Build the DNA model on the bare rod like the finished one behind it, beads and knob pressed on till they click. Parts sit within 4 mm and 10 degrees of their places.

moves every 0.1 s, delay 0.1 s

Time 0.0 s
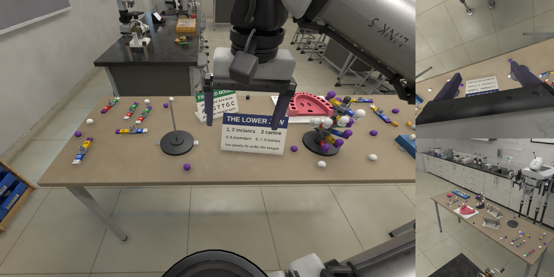C544 R517555313500600500401500510110e580537264 E506544

hold
R500497500
R500491500e500491500
R500482500e500482500
R500475500e500476500
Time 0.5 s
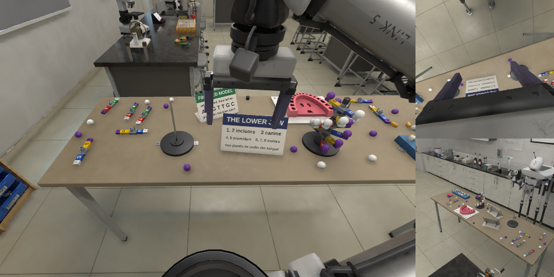C544 R517555313500600500401500510110e580538264 E506544

R500474500e499476501
R500475500e499477501
R500478500e500478500
R500481500e501479499
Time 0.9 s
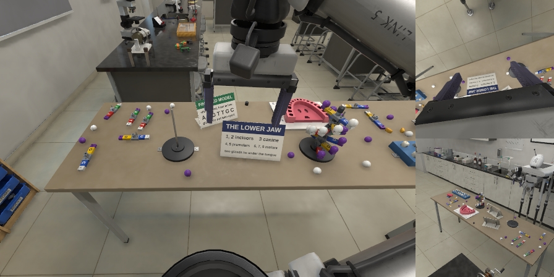C544 R517554313501600500401501510110e579538264 E506544

R500488500e502483499
hold
hold
hold
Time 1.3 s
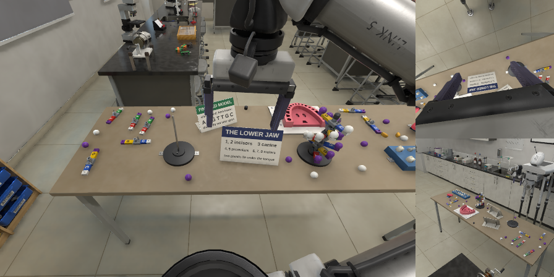C544 R517556313501600500401501510110e580538264 E506544

hold
hold
R500499500 E493501
E472502
E446504
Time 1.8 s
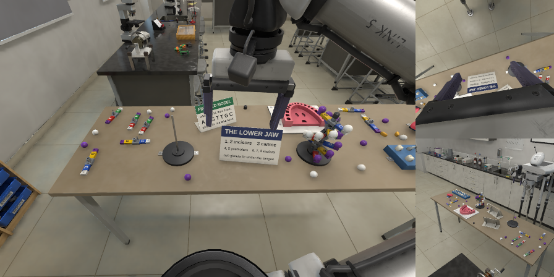C544 R516556314500600500400500509110e580538265 E505544

E429506
E434506
hold
hold
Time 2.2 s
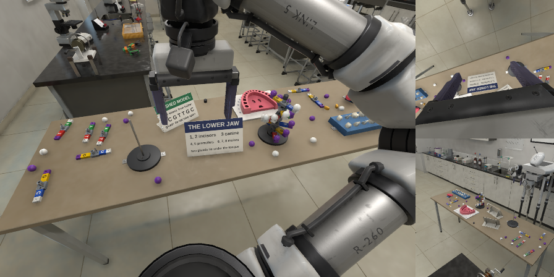C545 R493555315500600500401500483110e567537284 E490546

hold
hold
hold
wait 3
R499500501500501500500
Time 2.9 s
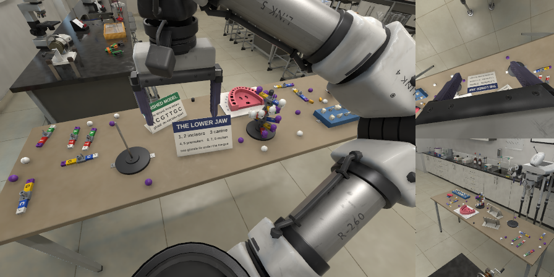C546 R489555315500600500402500479110e564537287 E487546

R497499504501504501500e498501503
R494498508501507501500e496501507
R491497511501510502500e493501510
R489497515502513502500e492500512
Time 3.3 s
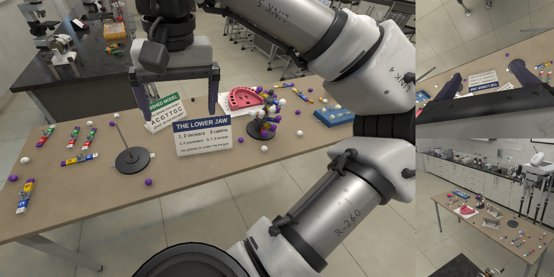C546 R487554317499600501401500486110e563537289 E487546

R486496518503517503500e490501514
R483496521503520504500e487501517
R480495524502523504500e485501519
R477495526502525505500e482500520
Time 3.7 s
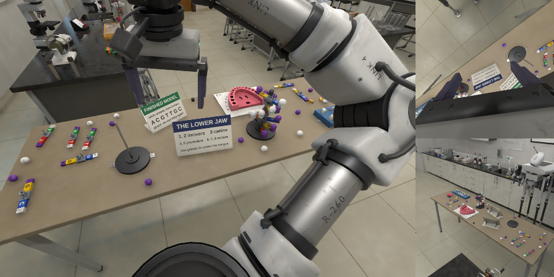C546 R481553325496600506401495511110e559537294 E487546

R475495528503527506500e480501521
R472495529503530507500e478502522
R470494531502532507500e475501523
R467495532501534508500e473501523
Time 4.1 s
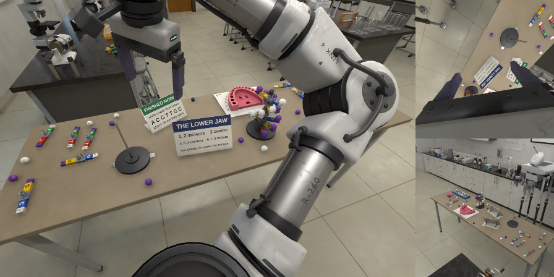C546 R471550337491599512414486549110e551537303 E487546

R465496532501535509500e471501522
R463497531501537509500e469502522
R461496531501537510500e467501521
R460497530500538510500e466501519
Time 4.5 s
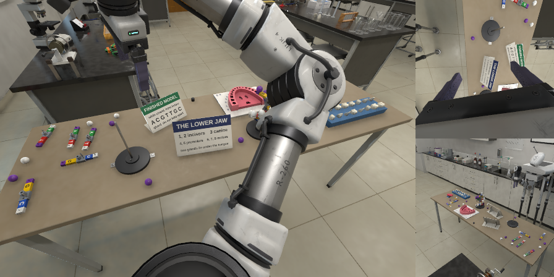C546 R456548350487597519451477584110e539538312 E487546

R460498529500538511500e465502517
R459498527500538511500e464502515
R459499525500537512500e465502513
R459499523500536512500e464501511
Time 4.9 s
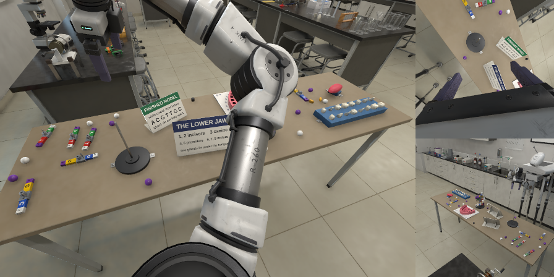C546 R442547361484595526498474596110e524538320 E487546

R461500521500534512500e465502510
R462500519500533512500e465501508
R464500517500531512500e467501506
R466500514500529511500e470501503
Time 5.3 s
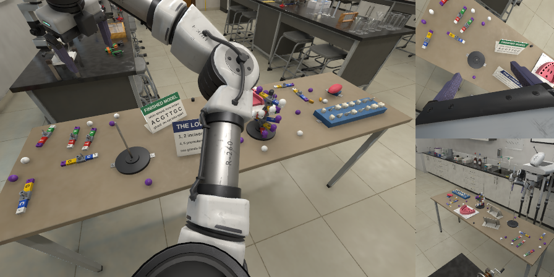C546 R424547371483592535553479582110e509539324 E487546

R469500512500527511500e471501502
R471500510501525510500e473501501
R474500508501522509500e475502501
R477500506501519509500
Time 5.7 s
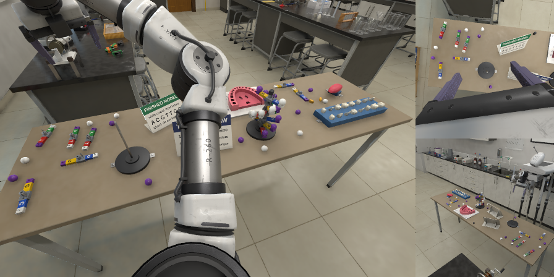C546 R412547375483589542582489556110e496539325 E487546

R481500505501516508500
R485500504500512506500
R488499503500509505500
R492500502500507503500
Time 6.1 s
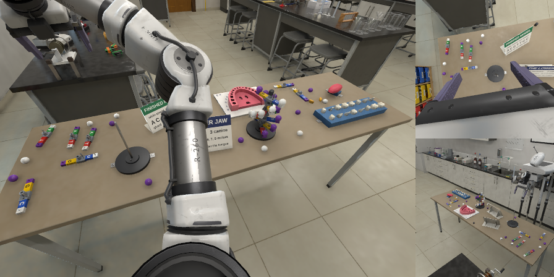C546 R404547378483587546593498538110e488539325 E487546

R496500501501504502500
hold
hold
hold
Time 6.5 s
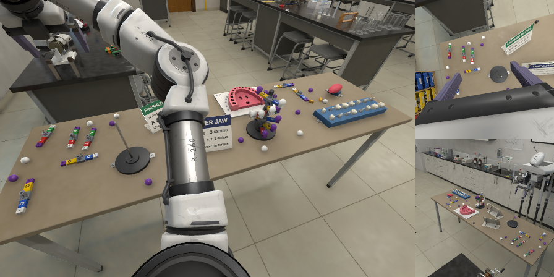C546 R402547378483586547594500533110e487539324 E487546

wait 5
R498504500500500500460
R497509500500501500460
R494517499500502500460
R491524498500503500500
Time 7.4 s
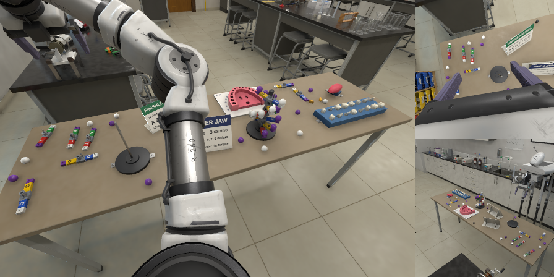C546 R402549378484586547594500533110e487540325 E487546

R487533498500503500460
R484540498499503500460
R483544497499504500466e491523507
R483544497500504500500
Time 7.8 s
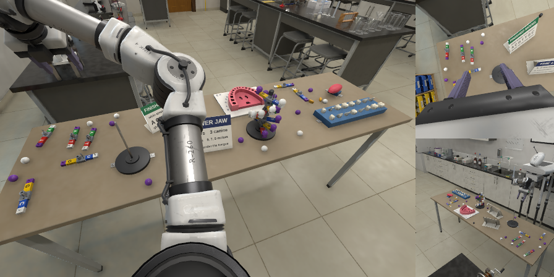C546 R397561377486587548596500529060e485545327 E487546

R486538498500504500500
R489529498500503500500
R493519498
R496512499
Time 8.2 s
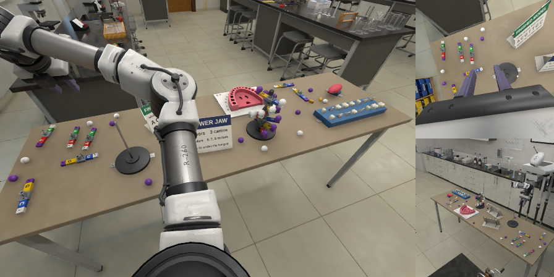C546 R391577376488587548597500523040e481552329 E487546

R498506500500501500500
hold
hold
hold
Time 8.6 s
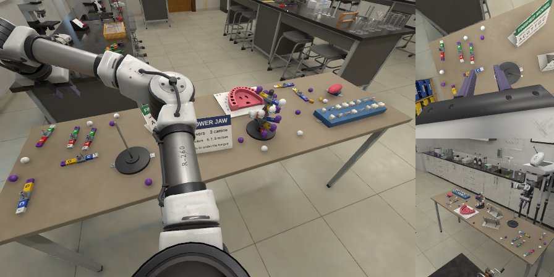C546 R390580376489587549597500522040e480554329 E487546

B503502501
B511506503
B523513507
B534520511
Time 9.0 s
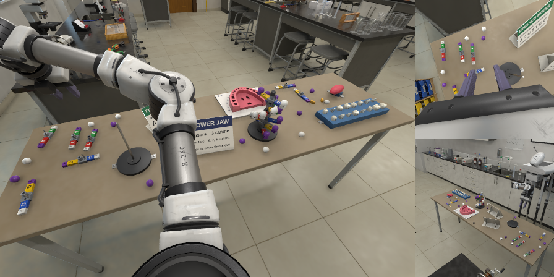C545 R390580376488586549597500522040e481554329 E487546

B544526514
B551529515
B556532517
B557533517
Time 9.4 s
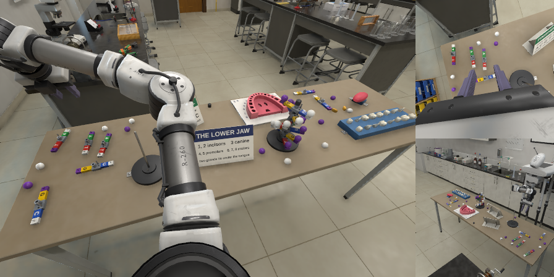C546 R390580376489587549597500522040e483554327 E487546

B555532517
B550529515
B543525513
B533519510
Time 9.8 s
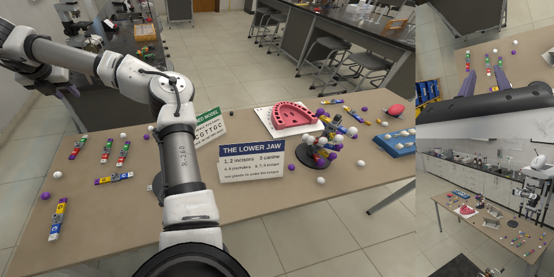C546 R390580376489587548597500522040e483554327 E487546

B522512507
B510505504
hold
hold
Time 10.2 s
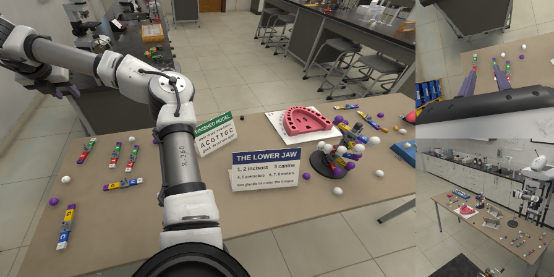C546 R390580376489587548597500522040e481554329 E487546

hold
hold
hold
hold
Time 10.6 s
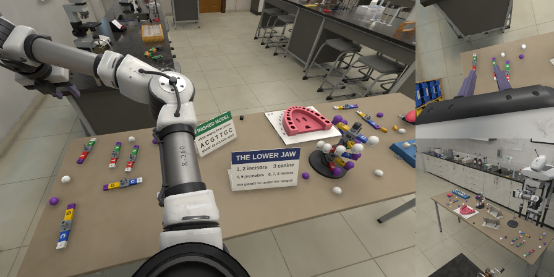C546 R390580376489587549597500522040e480554329 E487546

hold
hold
R498504500
R496509500500501500500
R492519500500502500500
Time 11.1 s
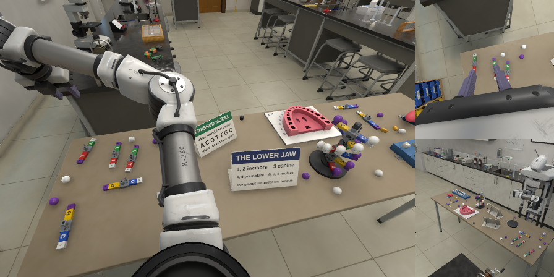C546 R389581376489587549597500522040e480554329 E487546

R488527499500503500500
R484537499500504500500
R481544499500505500500
R479549499500505500500
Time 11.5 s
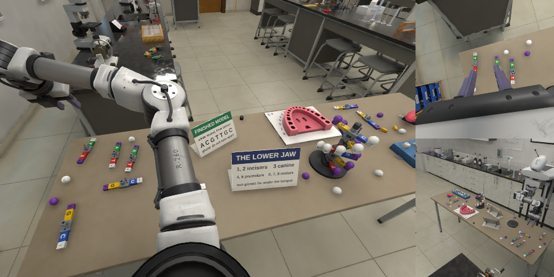C546 R384593376491587549598500518040e476559329 E487546

R478551498500505500500
R478552498500506500500
R478551499500506500500
R478551499500505500500
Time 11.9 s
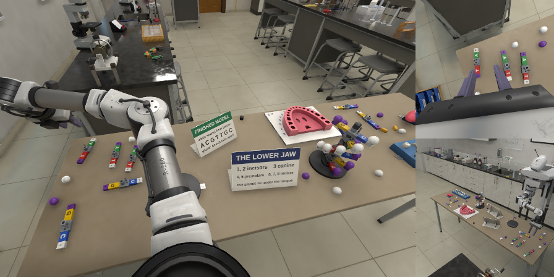C546 R375614376495587549600500509040e466568328 E487546

R479551499500505500500
R480550499501505500500
R482548499501505500500
R485542500500504500500
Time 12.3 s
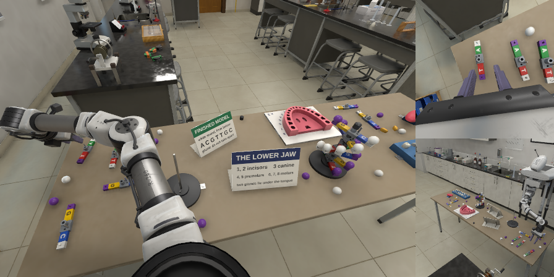C546 R367635376499587550600500502040e455579323 E487546

R489534501500504500500
R494523501
R497514501
R499507501500501501500
